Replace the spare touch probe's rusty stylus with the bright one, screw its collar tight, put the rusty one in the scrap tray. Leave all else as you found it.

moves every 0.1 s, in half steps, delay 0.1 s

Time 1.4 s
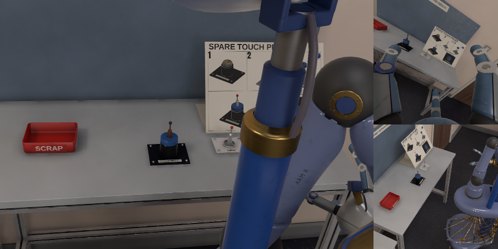C533 R582635422472507596596504528142t500418647i571541647m429541647e558564382

hold
R493502508499496496500t500506500i495497500m505497500
R484504520498490490500t500512500i490494500m510494500
R474506532498484482500t500511500i490494500m510494500
R464508542497478476500t500509499i491495499m509495499
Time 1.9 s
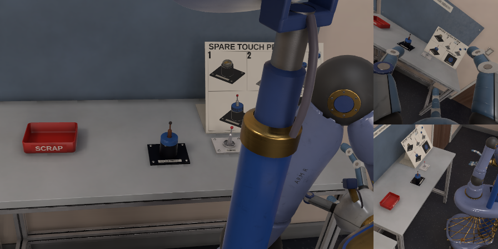C533 R579636426466510593594497535126t500429647i562536647m438536647e556563384

R461510545496474474500t500506500i491495500m509495500
R459510548496474474500t500505500i490495500m510495500
R461510549495474475500t500506500i490494500m510494500
R461510547495474475500t500507500i490494500m510494500
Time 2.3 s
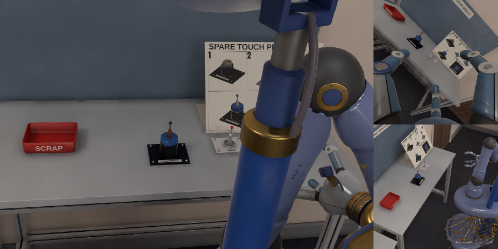C533 R570639436451521585583481553105t500436647i551530647m449530647e550562387

R461510547496476474500t500508500i490494500m510494500
R457510548496476474500t500508500i490494500m510494500
R457510548496476474500t500508500i490494500m510494500
R459510548496476472500t500508500i496498500m504498500
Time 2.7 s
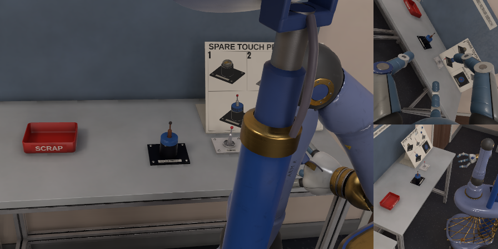C533 R561642446441534573566468568080t500446647i539523647m461523647e543561388

R459510548496474472500t500509500i496498500m504498500
R459510548496474474500t500510500
R460508550496476474500t500504500i493496499m507496499
R460508550496476474500t500514497i479488494m521488494
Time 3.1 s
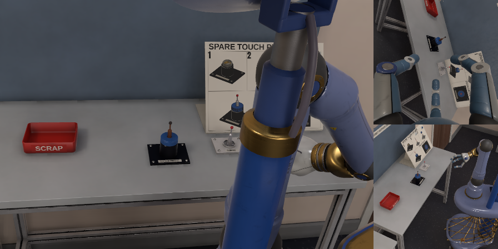C533 R552644457436548560544459580067t500456647i535520647m465520647e538561388

R457510548496476474500t500501500i499499500m501499500
R457510548498476474500t500501500i506503501m494503501
R459508548498476474500
R460508550496476472500
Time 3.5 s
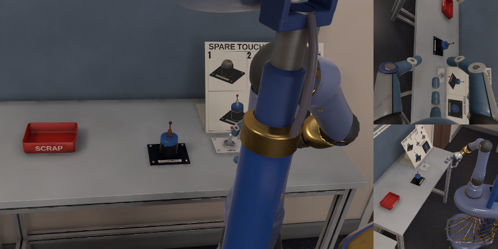C533 R542647467437562546520455587062t500459646i533519646m467519646e537561389

R458510550496474472500
R456510550496474474500
R458510550496476474500
R460510550496476474500
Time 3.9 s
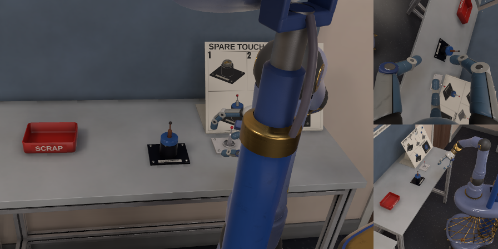C533 R533650478443576532493457590065t500459646i535520647m465520647e540561393

R459510548498476474500
R457510548498476474500
R455508548498474474500
R455508548496474474500e530512555
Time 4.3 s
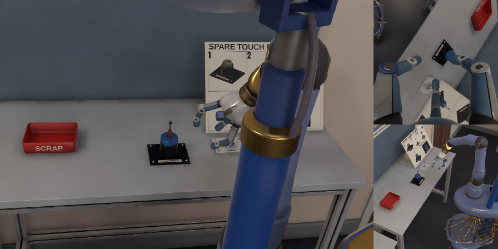C533 R523653489456588518464464586065t500459646i536520647m464520647e545563402

R456510550496476474500
R458510550499476476500
R453510549498474474500
R455510547498476474500
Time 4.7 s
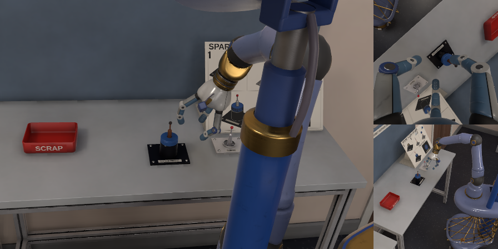C533 R515655499469595509445474579066t500459646i536520647m464520647e549567418

R457510546498476474500
R457510546496476474500
R457512546496476474500
R457512546498474474500
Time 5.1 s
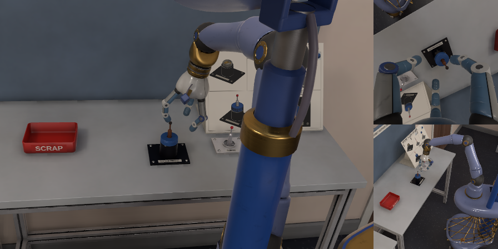C533 R506658509487599502428489568066t500459646i536520647m464520647e544575434

R461510539499478478500
R472508531499484484500
R483504518500490490500
hold
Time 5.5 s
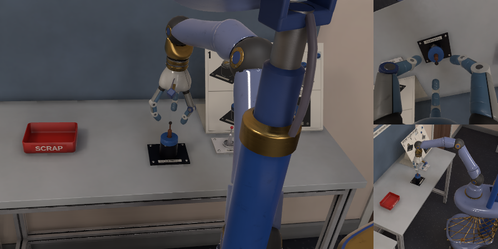C533 R500659516500600500419500558066t500459646i536520647m464520647e536583444

hold
R500500500
hold
R500500500
hold
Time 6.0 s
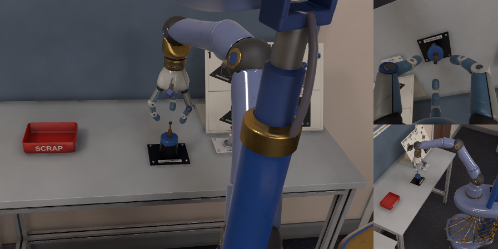C533 R500659516500600500418500558066t500459646i536520647m464520647e536583444

hold
R500504500
R502526500
R502550502
R502564502
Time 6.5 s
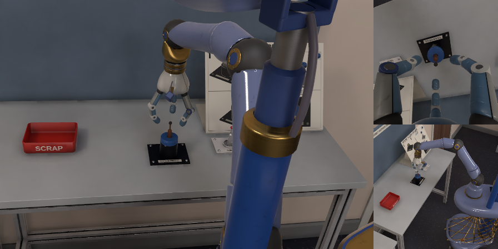C533 R501665516500600500418500558066t500459646i536520647m464520647e536584445

R500566500
R500562498
R500550500
R500528500
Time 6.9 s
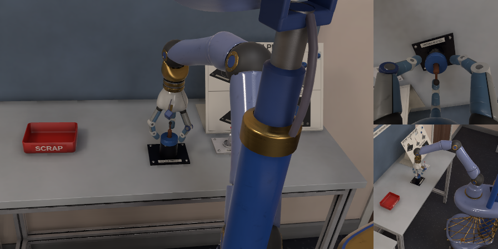C533 R501678516500600500418500558066t500459646i536520647m464520647e536587448

hold
hold
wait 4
R500502500t500505500i495497500m505497500
R500502500500498500500t500511500i490495500m510495500
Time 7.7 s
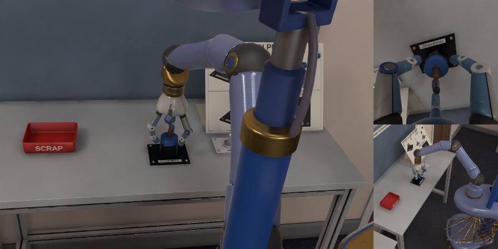C533 R501679516500600500418500558065t500459646i536520647m465520647e536587448

R500502500500496500500t500512500i489494500m511494500
R500500500500496500500t500505500i496498500m504498500
R500500500500496500500t500508497i488493495m512493495
Rt500521491i472484485m527485486
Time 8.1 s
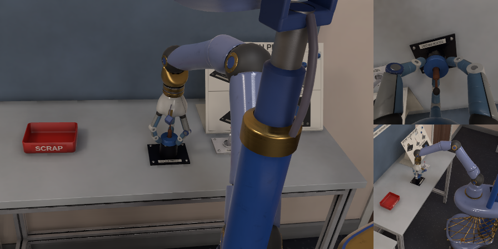C533 R500680516500600500417500556049t500468647i529517647m472516647e536588448

R500500500500496500500t500532483i461477473m539478473
R500498500500492500500
R500498500500478500500i462477474
R500498500500458500500t500530485e515506505
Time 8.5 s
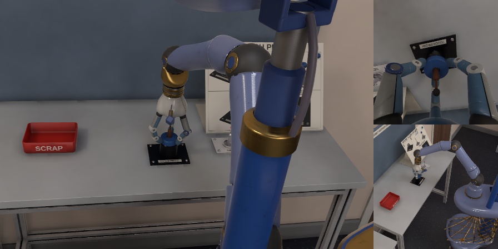C533 R500680516500600500414500551045t500470645i526517646m473514646e537588449

R500496502500434500500i464475475m540481474
R500496502500412500500
R500496502502404500500i466474475m541483474
R500496502502402502500
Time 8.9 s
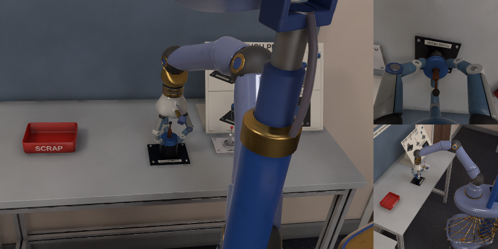C533 R500680516500600500400500501044t500470645i526516646m473514646e541590450

R500496500500402502500
R500496500500404500500
R500496500500402500500e525516511
R502496500500402500500i462477474m538479475
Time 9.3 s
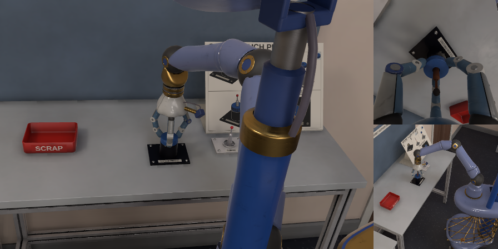C533 R500680516500600500431500427044t500470645i527515646m474515646e546593453

R502496500502404500500
R502496500502404500500
R502496500500404500500
R502496500500412500500
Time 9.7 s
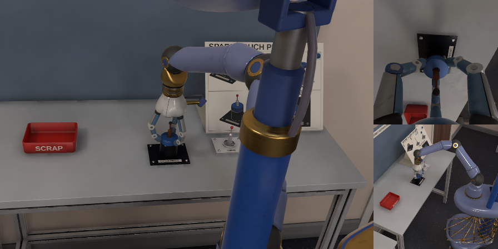C533 R500680516500600500487500401044t500470645i527516646m474515646e549596455

R502496500500444502500
R502496500500480502500
hold
hold
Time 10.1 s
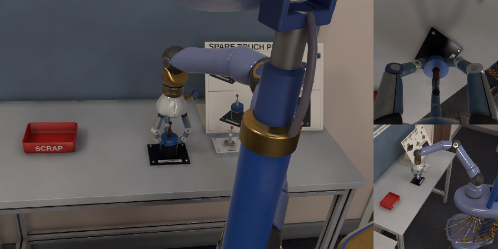C533 R500680516500600500522500402044t500470645i527516646m474515646e551597455

Rt500523490i470481483m531484483
R502496500500504500500t500508497i489493496m512494496
R502496500500506500500t500499500i500500501m500500501
R502498500500508500500t500499500i501501500m499500500
R502498500500520500500t500499500i501501500m499501500e500500500
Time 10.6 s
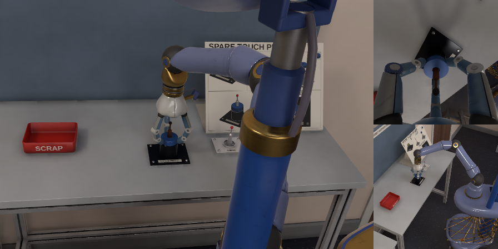C533 R500680516500600500519500402048t500468646i528516647m472516647e551597455

R500500500500536500500t500498500i502501499m499500499
R500500500500564500500t500497500i503502500m498501499
R500500500500590500500t500497500
R500500500500602500500t500499500
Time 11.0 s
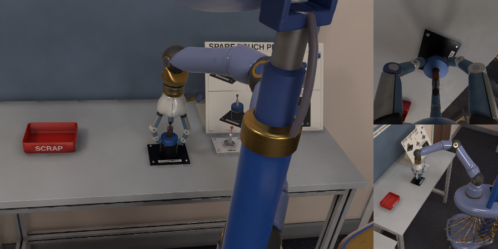C533 R500680516500600500483500401053t500466646i530518646m470517646e549595454

R500500498500602500500t500499500m498501500
R500498498498602500500t500499500i501501500e482488492
R500498500498602500500t500498500
R500500502500602500500t500498501m499501501
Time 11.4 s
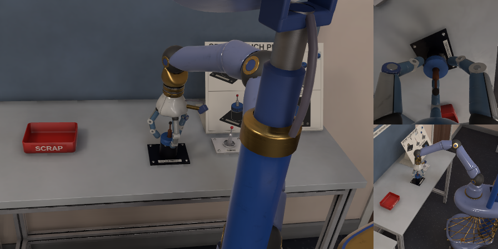C533 R500680516500600500419500441057t500464646i531519646m468518646e544592452

R498500500500602500500i501500501
R500498498498604500500i501500500
R502500500498604500500
R500500500500602498500
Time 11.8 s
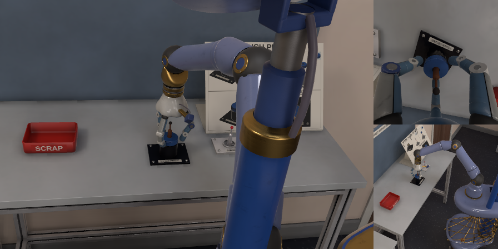C533 R500680516500600500401500515059t500462647i533519647m467519647e539589449

R500500500500600498500e482494494
R500498500500602500500
R500498500500602502500
R500500500500604500500
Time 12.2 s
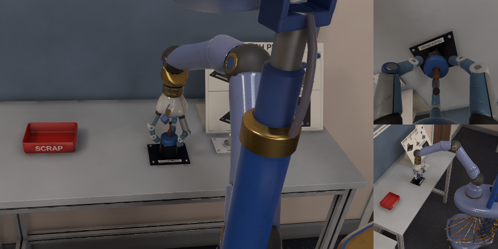C533 R501679516500600500439500579059t500462647i533519646m467519647e534587447

R500500500498604500500
R500500500498604500500
R500500500500602500500
R500498500500600500500
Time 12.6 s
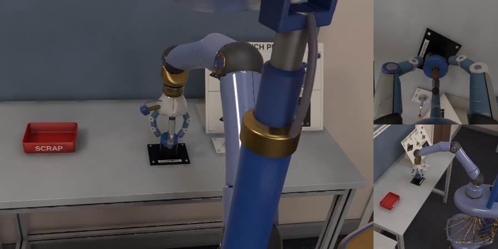C533 R500680516500600500512500599059t500462647i533519646m467519647e529586446

R500498500500602500500
R500500500500602500500
R500500500500596500500e485498495
R500500500500560500500
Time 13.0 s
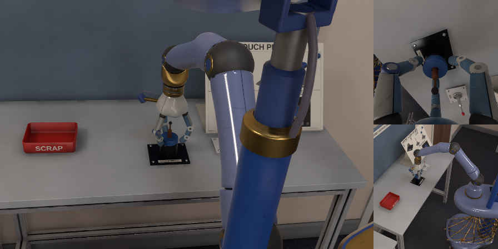C533 R500680516500600500577500563059t500462647i533519646m467519647e524585444

R500500500500520500500
hold
hold
R502500500500498500500t500503500i498499500m503498500
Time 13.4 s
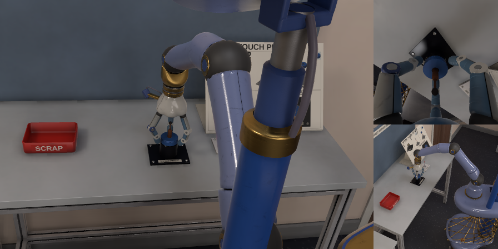C533 R500680516500600500587500549059t500462647i533519646m467519647e524585444

R502500500500496500500t500505500i496498500m505497500
R500498500500490500500t500505500
R500498500500480500500t500504500i496498500m504498500
R500500500500448500500t500503499m504498499
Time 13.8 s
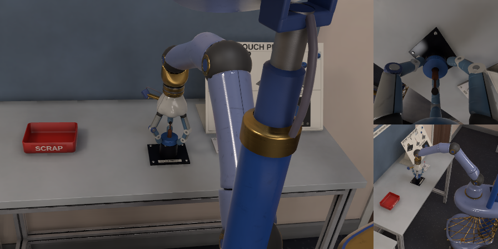C533 R500679516500600500583500556051t500467647i529517646m471517647e525585444

R500500498500414500500t500511497i488493496m514492495
R500500500500398500500t500518493i479488491m523487489
R500498500500396500500t500518493i479487490
R500498500502396500500t500515495i483489493m519490492
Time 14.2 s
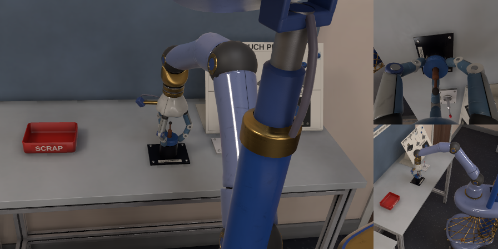C533 R500680516500600500528500596046t500469646i527516646m473515646e528586446

R500498500502394500500t500513496i485490494m517491493
R500498500500396500500t500512496i486491494m516491494e529506510
R500498500500396500500t500511496i487491495m515492494
R500498500500394500500m514492494
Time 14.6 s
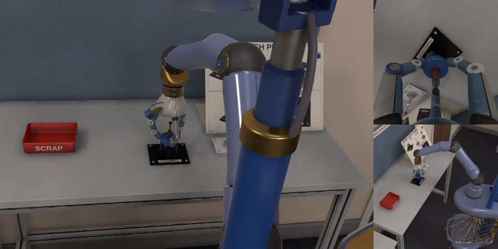C533 R500680516500600500442500582046t500469646i527516646m473515646e534587448

R500498500500396500500i487492495m514492495
R500498500500396500500
R502498500500394500500
R502498500500394500500i486491494m515492494
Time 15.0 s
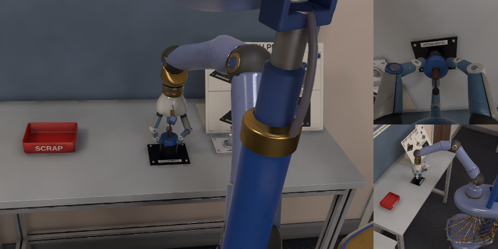C533 R500680516500600500404500526046t500469646i527516646m473516646e538589449

R500498500500394502500
R500498500500394502500e529514510
R500498500502394500500
R502496500502394500500
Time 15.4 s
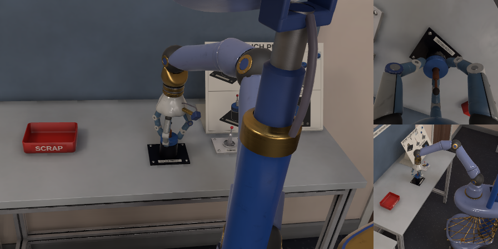C533 R500680516500600500413500450046t500469646i527516646m473516646e544591452

R502496500500394500500t500512496i486490494m516491493
R500498500500396500500
R500496500500396500500e527520511
R502496500500396500500
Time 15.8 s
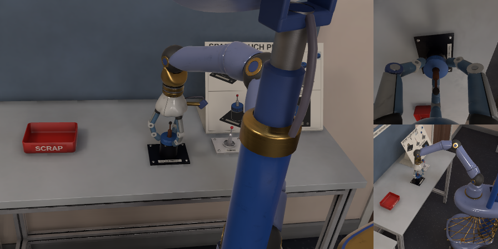C533 R500680516500600500475500403046t500469646i527516646m473516646e548595454

R502496500500402502500
R502496500500440502500
R502498500500478500500
hold
